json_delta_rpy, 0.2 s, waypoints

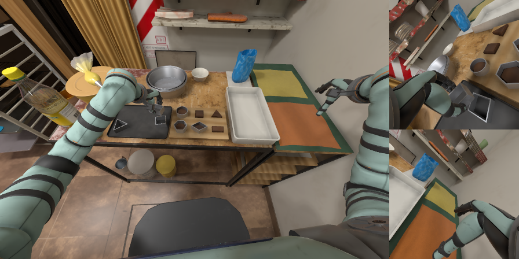R 420 -467 193, 15 -8 -99, 87 -46 17, 81, tips 13 -10 103, 18 89 104, 3 90 105. L 542 103 88, 0 1 -100, -90 43 0, 30, tips 13 -18 104, 17 -60 105, 4 -61 105. Base. Camera 146 -10 497, 55 -7 -83, -11 -99 2

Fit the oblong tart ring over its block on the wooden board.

{"right": {"position": {"x": -0.1, "y": 0.1, "z": -0.4}, "rotation": {"roll": 0.1, "pitch": 0.0, "yaw": 0.0}, "thumb": {"thumb_x": -0.1, "thumb_y": 0.1, "thumb_z": 0.0}, "index": {"index_x": 0.0, "index_y": -0.1, "index_z": 0.0}}, "left": {"position": {"x": -17.2, "y": -48.2, "z": 0.1}, "rotation": {"roll": -0.3, "pitch": 0.1, "yaw": 3.3}, "grip": 0.19, "thumb": {"thumb_x": 0.5, "thumb_y": -11.6, "thumb_z": -2.2}, "index": {"index_x": -0.3, "index_y": 6.9, "index_z": -1.3}, "middle": {"middle_x": -0.7, "middle_y": 4.7, "middle_z": -1.2}}}
